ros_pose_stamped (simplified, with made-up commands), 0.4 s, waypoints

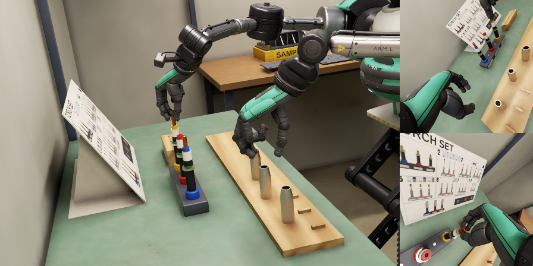R 649 -87 169, 0 0 -100, 56 -83 0, 8, tips 14 35 125, 23 60 125, 6 56 124, -10 43 56, -22 42 51. L 523 289 179, 0 1 -100, -87 50 1, 34, tips 15 -22 124, 24 -71 125, 6 -71 125, -10 -40 66, -21 -39 59. Base. Camera 774 1107 519, -15 -93 -32, -97 20 -12
right_pose: {position: {x: 0.6488, y: -0.0871, z: 0.1690}, orientation: {x: 0.957, y: 0.290, z: 0.001, w: 0.001}}
right_gripper: {position: 0.0079}
right_thumb: {thumb_x: 0.0142, thumb_y: 0.0349, thumb_z: 0.1247}
right_index: {index_x: 0.0235, index_y: 0.0596, index_z: 0.1252}
right_middle: {middle_x: 0.0055, middle_y: 0.0559, middle_z: 0.1240}
right_ring: {ring_x: -0.0100, ring_y: 0.0432, ring_z: 0.0557}
right_little: {little_x: -0.0217, little_y: 0.0415, little_z: 0.0511}
left_pose: {position: {x: 0.5231, y: 0.2892, z: 0.1794}, orientation: {x: -0.502, y: 0.865, z: 0.004, w: 0.001}}
left_gripper: {position: 0.0340}
left_thumb: {thumb_x: 0.0153, thumb_y: -0.0224, thumb_z: 0.1243}
left_index: {index_x: 0.0236, index_y: -0.0715, index_z: 0.1253}
left_middle: {middle_x: 0.0064, middle_y: -0.0713, middle_z: 0.1251}
left_ring: {ring_x: -0.0098, ring_y: -0.0401, ring_z: 0.0658}
left_little: {little_x: -0.0212, little_y: -0.0389, little_z: 0.0591}
base: {forward: 0.0000, left: 0.0000, turn_left: 0.000}

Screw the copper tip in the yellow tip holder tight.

right_pose: {position: {x: 0.6464, y: -0.0887, z: 0.1683}, orientation: {x: 0.764, y: 0.645, z: -0.001, w: -0.004}}
right_gripper: {position: 0.0116}
right_thumb: {thumb_x: 0.0147, thumb_y: 0.0336, thumb_z: 0.1246}
right_index: {index_x: 0.0235, index_y: 0.0600, index_z: 0.1252}
right_middle: {middle_x: 0.0060, middle_y: 0.0599, middle_z: 0.1250}
right_ring: {ring_x: -0.0100, ring_y: 0.0406, ring_z: 0.0599}
right_little: {little_x: -0.0218, little_y: 0.0404, little_z: 0.0547}
left_pose: {position: {x: 0.5232, y: 0.2887, z: 0.1795}, orientation: {x: -0.502, y: 0.865, z: 0.004, w: 0.001}}
left_gripper: {position: 0.0341}
left_thumb: {thumb_x: 0.0154, thumb_y: -0.0222, thumb_z: 0.1243}
left_middle: {middle_x: 0.0064, middle_y: -0.0714, middle_z: 0.1251}
left_ring: {ring_x: -0.0096, ring_y: -0.0407, ring_z: 0.0653}
left_little: {little_x: -0.0215, little_y: -0.0389, little_z: 0.0586}
base: {forward: -0.0001, left: 0.0000, turn_left: 0.000}
